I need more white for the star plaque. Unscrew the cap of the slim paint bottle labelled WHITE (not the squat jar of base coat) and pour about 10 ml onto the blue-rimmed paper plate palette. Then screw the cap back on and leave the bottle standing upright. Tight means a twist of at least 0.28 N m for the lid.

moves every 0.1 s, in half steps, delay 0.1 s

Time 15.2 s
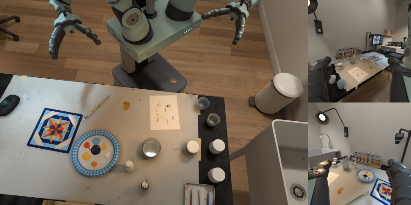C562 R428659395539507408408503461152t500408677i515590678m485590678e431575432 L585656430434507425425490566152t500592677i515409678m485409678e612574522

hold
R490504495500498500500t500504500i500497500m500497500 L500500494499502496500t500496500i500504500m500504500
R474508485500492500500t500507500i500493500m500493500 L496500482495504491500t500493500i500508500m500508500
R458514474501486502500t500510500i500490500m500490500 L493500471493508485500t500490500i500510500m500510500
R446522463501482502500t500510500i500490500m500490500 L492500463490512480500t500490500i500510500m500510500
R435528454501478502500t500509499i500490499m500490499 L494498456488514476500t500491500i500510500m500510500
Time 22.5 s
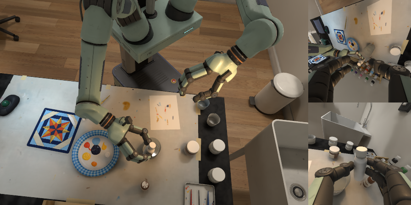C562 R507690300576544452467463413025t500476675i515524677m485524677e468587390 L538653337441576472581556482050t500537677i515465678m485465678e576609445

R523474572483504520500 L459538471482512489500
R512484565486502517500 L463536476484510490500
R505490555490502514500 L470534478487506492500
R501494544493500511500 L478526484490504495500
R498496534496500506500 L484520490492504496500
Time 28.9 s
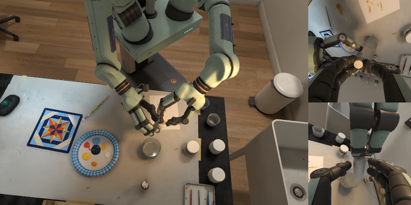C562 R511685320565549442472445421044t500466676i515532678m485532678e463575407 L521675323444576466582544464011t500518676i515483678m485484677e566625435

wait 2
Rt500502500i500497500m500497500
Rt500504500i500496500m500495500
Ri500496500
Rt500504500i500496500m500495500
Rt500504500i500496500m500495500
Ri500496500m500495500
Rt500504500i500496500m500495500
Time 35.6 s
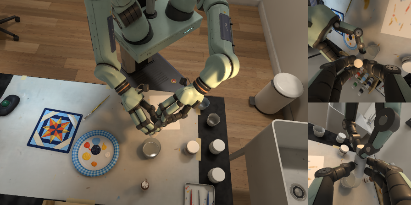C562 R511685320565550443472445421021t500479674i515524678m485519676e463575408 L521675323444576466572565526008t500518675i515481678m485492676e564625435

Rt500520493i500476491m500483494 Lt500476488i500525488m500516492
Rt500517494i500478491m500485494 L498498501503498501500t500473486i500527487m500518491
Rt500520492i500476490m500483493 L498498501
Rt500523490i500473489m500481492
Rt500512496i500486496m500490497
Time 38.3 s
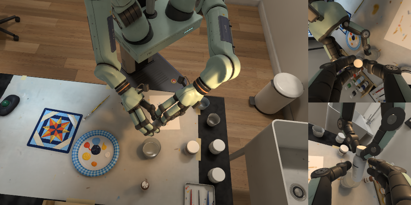C562 R511685320565549442472445421044t500466677i515533678m485533678e463575407 L520675324441575469566567534009t500518675i515481678m485491677e564630434

hold
L501500497495500506500
L505504496494500508500
L508504498494500508500t500480491i500524489
L504502499494498508500t500482492i500523489m500510496
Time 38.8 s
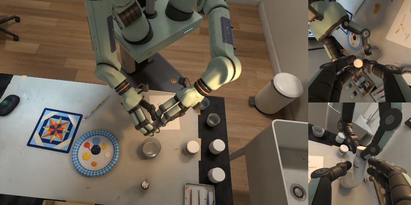C562 R511685320565549442472445421044t500466677i515533678m485533678e463575407 L520675323438571467564570532009t500518675i515481678m485491677e567627435

hold
Le496492501
L500500500
hold
hold
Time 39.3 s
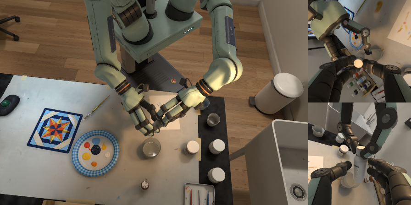C562 R511685320565549442472445421044t500466677i515533678m485533678e463575407 L520676323436569465561572531009t500518675i515481678m485491677e567625436

hold
Rt500504500i500496500m500496500 L502498499499500498500
Rt500505500i500495500m500495500
Rt500505500i500495500m500495500 L502500499499498498500
Rt500505500i500495500m500495500
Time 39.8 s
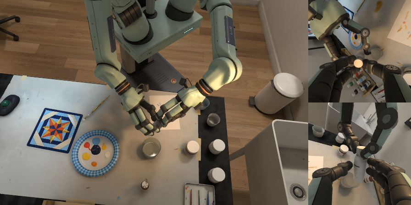C562 R511685320565549442472445421035t500471677i515528678m485528678e463575407 L521676323437570465562572531009t500518675i515481678m485491677e567624436

Rt500505500i500495500m500495500
Rt500505500i500495500m500495500
Rt500505499i500496499m500496499
Rt500517493i500487495m500487495
Rt500528487i500478491m500478491
Rt500531485i500476490m500476490 Lm500509496
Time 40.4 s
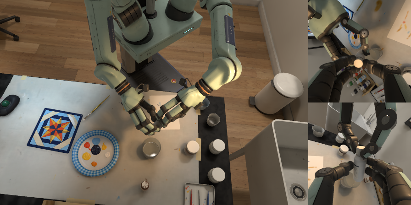C562 R511685320565549442472445421027t500475676i515525678m485524678e463575407 L521676323438570465562572532009t500518675i515482678m485491677e567624436

Rt500531486i500475491m500475491
hold
hold
L501500502510490505500
L501500502521478512500
L501500502528470514500
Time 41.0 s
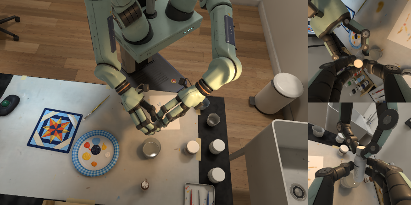C562 R511685320565549442472445421026t500476676i515525678m485524678e463575407 L521676323438570465557571541009t500518675i515482678m485491677e567624436

L501500502528470514500t500479491i500525488m500512495
L501500502520478510500t500476489i500527487m500515494
Rt500529487i500474489m500473489 L501500502511486507500t500473487i500529485m500518492
hold
hold
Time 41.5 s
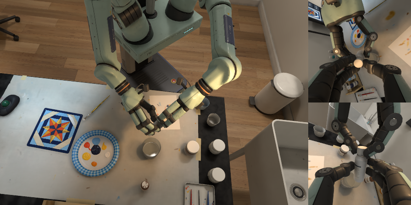C562 R511685321565550443473445421026t500477675i515526679m485526679e463575407 L521676323438570465543568560009t500518675i515482677m485490678e566623436

hold
L501500502513488506500
L501500502521476512500
Rt500527488i500473488m500472488 L501500502524474515500
L501500502523476514500
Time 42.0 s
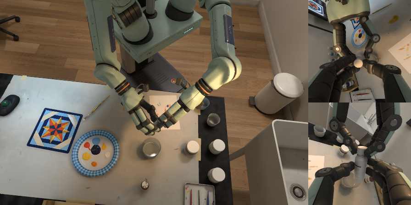C562 R511685320565550443473445421026t500477675i515526679m485526679e463575407 L521676323438570465531563571009t500518675i515482677m485491677e566623436

L501500502518480509500
L501500502510488505500
L501498502505494503500
Lt500478490i500526487m500511495
Rt500529487i500475490m500475490 Lt500482492i500523489m500507497
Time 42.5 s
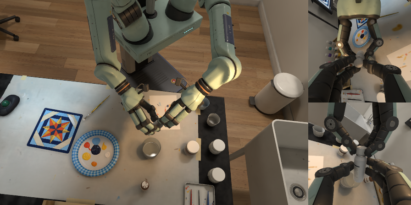C562 R511685320565549442472445421026t500476676i515524678m485524678e463575407 L521676323438570465521558579008t500518675i515482677m485492677e565623436

hold
Lt500486494i500518492m500506497
Lt500495498i500506498m500503499
Lt500501500i500501500m500501500
Li500499500m500499500
hold
Lt500500499m500499500
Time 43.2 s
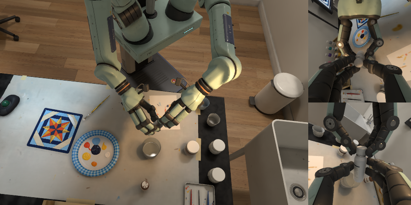C562 R511685320565549442472445421026t500476676i515524678m485524678e463575407 L521676323438570465521558579013t500520676i515479678m485490677e565622436

Lt500502500i500498500m500497500
Lt500508500i500494499m500490500
Lt500511501i500490499m500481500
Lt500507501m500480500
Li500497501m500490501
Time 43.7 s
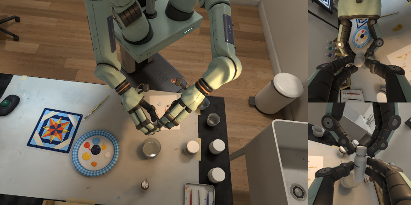C562 R511685320565549442472445421026t500476676i515524678m485524678e463575407 L521676323438570465521558579031t500529676i515472677m485478677e565623436

Lt500499501i500501501m500498501
Lt500499500i500503500
Li500502500
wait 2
L500500500496504499500
L502498499477524488500
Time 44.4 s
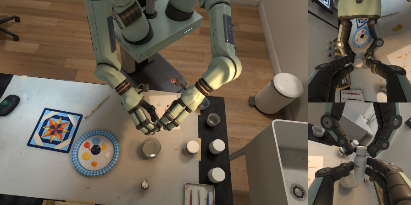C562 R511685320565549442472445421026t500476676i515524678m485524678e463575407 L521676323438570465522559578034t500529676i515472678m485472678e566622437

L502498499459546477500
L499498498451556472500
L497498499453554471500
L495494504475536474500
L494494508500514479500
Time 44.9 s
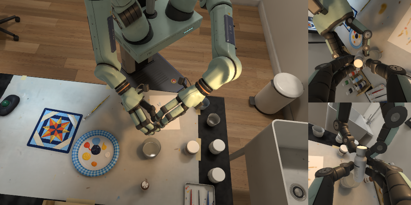C562 R511685320565549442472445421026t500476676i515524678m485524678e463575407 L520675323439572466562569537034t500529676i515472678m485472678e566624436

L494496506506502486500
hold
L501498502
hold
hold
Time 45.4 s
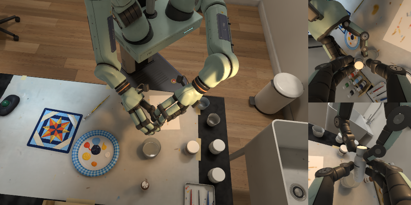C562 R511685320565549442472445421026t500476676i515524678m485524678e463575407 L520675324444577468567564538034t500529676i515472678m485472678e562627435

Lt500499500i500502500m500502500
Lt500495500i500505500m500505500
Lm500505500
Lt500495500i500505500m500505500
Lt500495500i500505500m500505500
Lt500495500i500505500m500505500
Lt500495500i500505500m500505500
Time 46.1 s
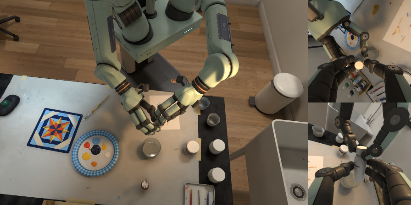C562 R511685320565549442472445421026t500476676i515524678m485524678e463575407 L520675324444576468566564538020t500522676i515479678m485479678e562627435

Lt500501500i500505500m500501500
Lt500501500i500505500
Li500505500
Li500505500
Lt500499499i500501499m500502499
Lt500488495i500508496m500510496
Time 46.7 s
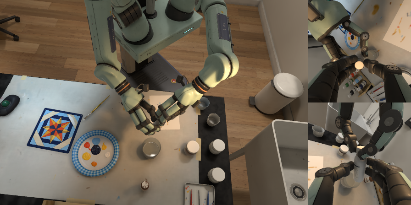C562 R511685320565549442472445421026t500476676i515524678m485524678e463575407 L520675324444576468566564538016t500522677i515486678m485481678e562627435

Lt500478490i500515493m500517493
Lt500476489i500517492m500519492
Lt500479491i500515493m500518493
hold
Li500515494
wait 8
L501498502521472512500
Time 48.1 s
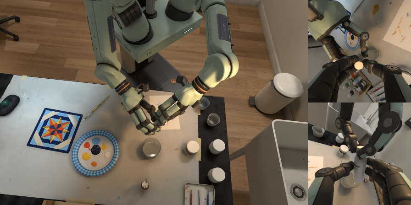C562 R511685320565549442472445421026t500476676i515524678m485524678e463575407 L520675324444576468566564538011t500519675i515488677m485482677e562627435

L498496501541444523500
L498496501548434527500t500478491i500516493m500519493
L498496501548434527500t500475488i500518491m500521491
L500496500549434528500t500471486i500521490m500525490
L499496498549434528500t500471485i500522489m500525489
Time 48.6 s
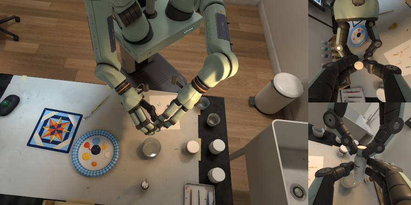C562 R511684320565549442472445421026t500476676i515524678m485524678e463575407 L519674324444576468515547587011t500519675i515488677m485482678e561627435

L499498498549434528500
L499498498548434527500i500521490
L502496499548434527500
L502496499549434528500
L501498497548434527500
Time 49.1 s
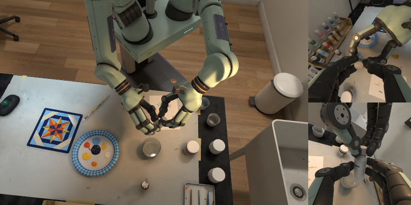C562 R511684320565549442472445421026t500476676i515524678m485524678e463575407 L519674324444576469452501588010t500518675i515489677m485482678e560629434

L501498497546436527500
L501498497546436527500
L504498499546436527500
L504498499546436527500
L502498499546436527500
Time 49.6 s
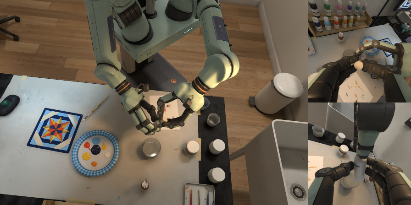C562 R511685320565549442472445421026t500476676i515524678m485524678e463575407 L520674323444576468419455537010t500518675i515489677m485482678e559631433

L502498499546436527500
L504500499548436527500
L504500499548436527500
L504500499548434527500
L503500501549432528500
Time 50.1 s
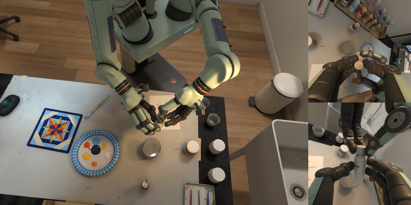C562 R511685320565549442472445421026t500476676i515524678m485524678e463575407 L520674323444577469432436464010t500518675i515489677m485482678e559635432

L503500501549434528500
L504500501548434527500
L504502499548434527500
L503498501548432527500
L503500501548432527500
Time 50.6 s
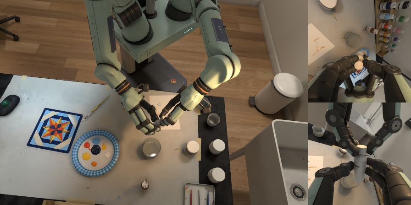C562 R511685320565549442472445422026t500476676i515524678m485524678e463575407 L521674323444577469487455412010t500518675i515489677m485482678e559633433

L503500501546434527500
L503500503549434528500
L501500504546436527500
L501498504531458517500
L501494504t500472486i500519491m500526488
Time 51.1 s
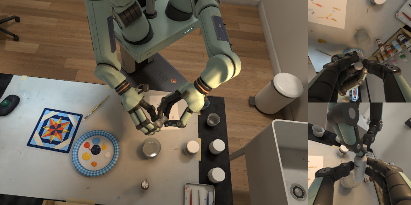C562 R511685320565549442472445421026t500476676i515524678m485524678e463575407 L521674324443576468544496410009t500518675i515490676m485482678e557629434

Lt500474488i500517492m500525489
L502498499t500479491i500513494m500521491
Lt500481492i500511495m500520492
Rt500528488i500474489m500474489
L503498501
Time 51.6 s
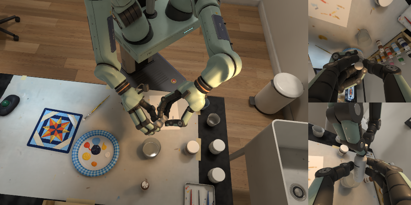C562 R511685320565549442472445421026t500476676i515524678m485524678e463575407 L521674324444576469545496411010t500519676i515490676m485482678e558629434

R500502500 L506492505e490490503
R497502499 L511484507e492482507
R497502499 L516474512e501474510
R496502499 L523468514e508468512
R489506499 L526462515e508468512
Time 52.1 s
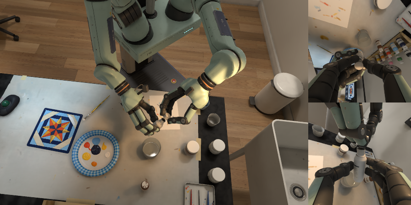C562 R510685320565549442472445421026t500475676i515524677m485523677e463575407 L525669326443576468545496411010t500519676i515490676m485482678e558624436

R476512497 L526462515
R459520496501502502500 L524468515
R446526494501504502500 L523472512
R427534490501504502500 L516478510
R414542487503504503500 L513484506
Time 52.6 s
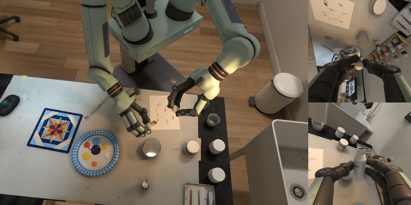C562 R498691318563550441471445422026t500475676i515524677m485523677e462579401 L531661329443576468545496411010t500519676i515490676m485482678e560617439

R407544485503504503500
R407542484501506504500
R406540482502506506500 L501500502
R407540479502506506500
R408536475502508506500
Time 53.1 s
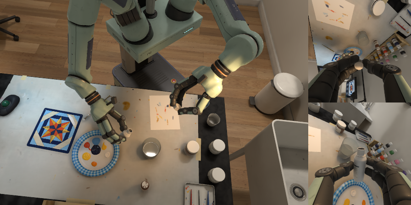C562 R473703314559554439469445422026t500475676i515524677m485523677e459588390 L532659330444576468545496411010t500519676i515490676m485482678e560616439

R409534470504510507500e492538463
R410532462505514509500e500536466
R414530454504516511500
R416532455504518513500
R420536458505518515500
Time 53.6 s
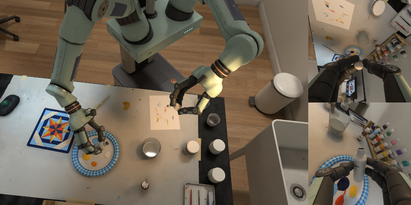C562 R449712303547561436465446424026t500475676i515524677m485523677e457598381 L532660330444576468545496411010t500519676i515490676m485482678e560617439

R441530473503512522500
R467520488499506530500
R489512497496504535500
R498510501495502537500
R500508500496502535500t500531485i500476491m500476491 L500500500
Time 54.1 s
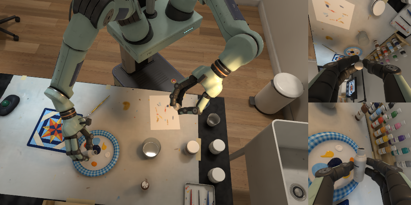C562 R439718299526569433476437426026t500475676i515524677m485523677e463599379 L532659330444576469545496411010t500519676i515490676m485482678e560617439

R500508500497502530500 Li500510496m500520491
R503506501498500526500
R503506501497500524500
R503504501497500518500
R503504501498502513500
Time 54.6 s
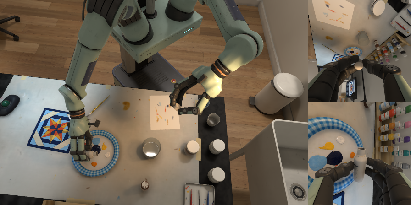C562 R439720299509572431491432428026t500476676i515524677m485524677e472598379 L532660330444576469545496411010t500519676i515490677m485482678e560617439

hold
hold
hold
hold
hold
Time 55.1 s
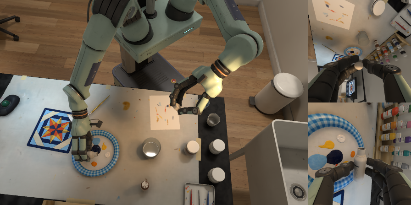C562 R439721299507572431492431428026t500476676i515524677m485524677e474598379 L532660330444576469545496411010t500519676i515490677m485482678e560617439

hold
hold
R501500502499496504500
R503502501499494509500
R503502501498496507500
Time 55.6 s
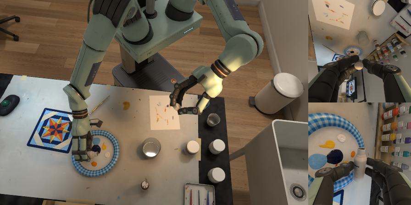C562 R439721299506572430496430428026t500476676i515524677m485524677e475598379 L532660330444576469545496411010t500519676i515490677m485482678e560617439

hold
hold
hold
hold
R500498500499500504500
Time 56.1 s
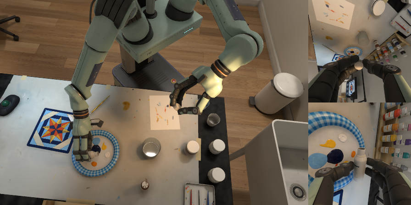C562 R439721299506571430497430429026t500476676i515524677m485524677e476599379 L532660330444576469545496411010t500519676i515490677m485482678e560617439

R500496500499500509500
hold
hold
hold
hold
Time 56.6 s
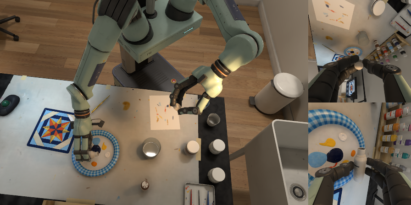C562 R439721299503571430500430429026t500476676i515524677m485524677e478599379 L532660330444576469545496411010t500519676i515490677m485482678e560617439

R503498501501500502500
hold
hold
R500498500499500504500
R500496500499500509500
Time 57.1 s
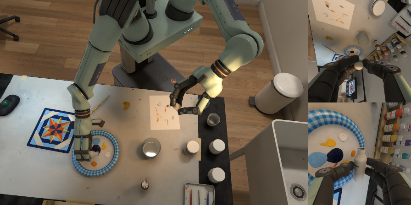C562 R439720299502571430501430429026t500476676i515524677m485524677e480598379 L532660330444576469545496411010t500519676i515490677m485482678e560617439

hold
hold
hold
hold
hold
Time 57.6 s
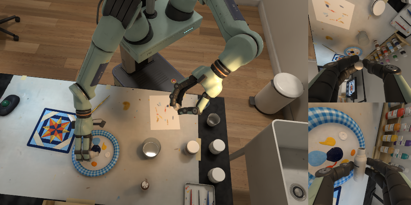C562 R439720299500571429503429429026t500476676i515524677m485524677e481599379 L532660330444576469545496411010t500519676i515490677m485482678e560617439

hold
R500498500499500504500
R503496501499500509500
hold
hold
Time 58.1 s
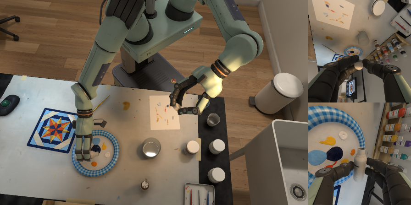C562 R439720299497570429506429430026t500476676i515524677m485524677e484599379 L532660330443576469545496411010t500519676i515490677m485482678e560617439

R500498500501500502500 Lm500521491
hold
hold
hold
hold
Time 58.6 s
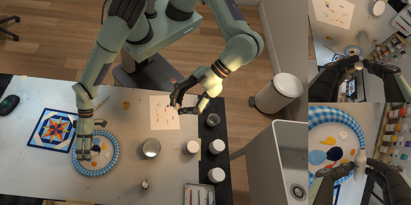C562 R439719299496571429506430429026t500476676i515524677m485524677e485599379 L532660330444576469545496411010t500519676i515490677m485482678e560617439

R500500500
hold
R500498500499500503500
R502496499499500509500
R503496501
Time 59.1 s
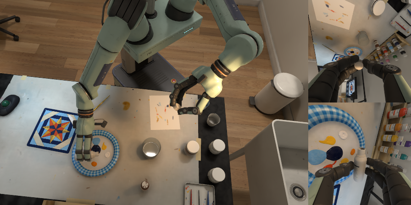C562 R439719299494570429508429430026t500476676i515524677m485524677e487599379 L532660330444576469545496411010t500519676i515490677m485482678e560617439

hold
R498498501
hold
hold
hold
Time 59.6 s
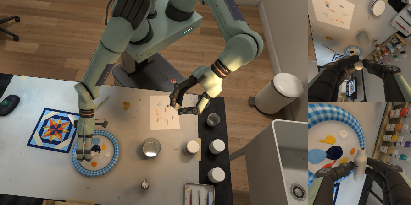C562 R439719299494570429509429430026t500476676i515524677m485524677e488599379 L532660330443576469545496411010t500519676i515490677m485482678e560617439

hold
hold
R502496499499500504500
R503496501499500509500
R503496501
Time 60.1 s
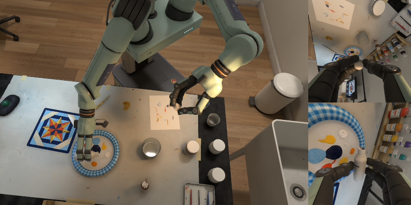C562 R439718299492569429511429430026t500476676i515524677m485524677e490600379 L532660330444576469545496411010t500519676i515490677m485482678e560617439

hold
hold
R498500501
hold
hold
